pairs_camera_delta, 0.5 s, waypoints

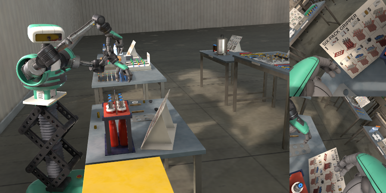R -175 -260 1729, 6 96 28, 72 -23 66, 59, tips 15 10 124, 24 83 125, 6 83 125, -10 41 66, -21 39 60. L -149 -115 2063, 5 96 27, -96 -3 28, 68, tips 15 -6 124, 24 -88 126, 6 -88 125, -10 -40 66, -21 -39 60. Base. Camera 799, -5 -96 -28

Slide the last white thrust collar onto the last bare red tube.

R: position x=+0 y=+0 z=+0 grip=+1 thumb thumb_x=+0 thumb_y=+0 thumb_z=+0 index index_x=+0 index_y=+0 index_z=+0 middle middle_x=+0 middle_y=+0 middle_z=+0 ring ring_x=+0 ring_y=+0 ring_z=-1 little little_x=+0 little_y=+0 little_z=+0 | L: position x=+20 y=-7 z=+196 rotation rx=-0.5 ry=-12.8 rz=-3.7 grip=+1 thumb thumb_x=+0 thumb_y=+0 thumb_z=+0 index index_x=+0 index_y=+0 index_z=+0 middle middle_x=+0 middle_y=+0 middle_z=+0 ring ring_x=+0 ring_y=+0 ring_z=+0 little little_x=+0 little_y=+0 little_z=+0 | base forward=+0 left=+0 turn_left=+0.0
